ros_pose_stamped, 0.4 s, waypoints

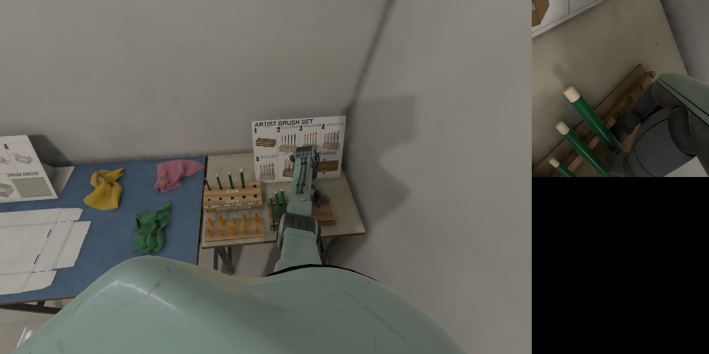R 562 217 792, -57 -2 -82, 64 -63 -43, 5, tips 19 39 148, 21 74 150, 8 53 89, -13 49 80. Base. Head 40 54. Camera 86 46 1677, 45 37 -81, 64 -77 0
pose: {position: {x: 0.5620, y: 0.2175, z: 0.7924}, orientation: {x: -0.860, y: -0.412, z: 0.276, w: 0.120}}
gripper: {position: 0.0049}
thumb: {thumb_x: 0.0191, thumb_y: 0.0393, thumb_z: 0.1482}
index: {index_x: 0.0209, index_y: 0.0739, index_z: 0.1501}
middle: {middle_x: 0.0083, middle_y: 0.0527, middle_z: 0.0894}
ring: {ring_x: -0.0133, ring_y: 0.0486, ring_z: 0.0797}
base: {forward: 0.0000, left: 0.0000, turn_left: 0.000}
head: {pan: 0.692, tilt: 0.951}

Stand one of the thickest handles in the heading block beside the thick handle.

pose: {position: {x: 0.5608, y: 0.2178, z: 0.7909}, orientation: {x: -0.860, y: -0.412, z: 0.276, w: 0.120}}
gripper: {position: 0.0000}
thumb: {thumb_x: 0.0196, thumb_y: 0.0414, thumb_z: 0.1484}
index: {index_x: 0.0215, index_y: 0.0680, index_z: 0.1502}
middle: {middle_x: 0.0083, middle_y: 0.0528, middle_z: 0.0894}
ring: {ring_x: -0.0132, ring_y: 0.0488, ring_z: 0.0792}
base: {forward: 0.0001, left: 0.0000, turn_left: 0.000}
head: {pan: 0.690, tilt: 0.951}
